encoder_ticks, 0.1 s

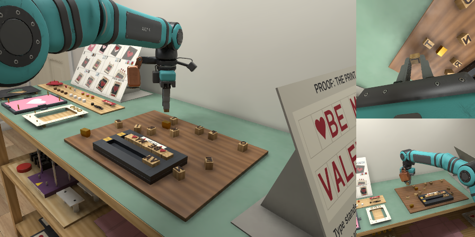R joints 0 31 67 0 82 -121, 961 1 68, 0 0 -100, -86 -52 0, 23. Camera 192 -351 351, 86 34 -37, 38 -92 3
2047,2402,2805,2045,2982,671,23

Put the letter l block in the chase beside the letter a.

2059,2322,2899,2046,2968,784,0
